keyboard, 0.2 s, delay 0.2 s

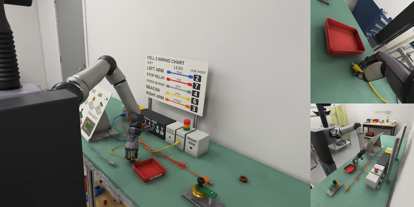R -74 572 853, 11 99 -4, -33 0 -94, 10, tips 13 28 105, 17 51 106, 3 50 104, -11 45 103. Base. Camera 585, 1 32 95, 100 -4 0

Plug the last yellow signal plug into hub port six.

> x10
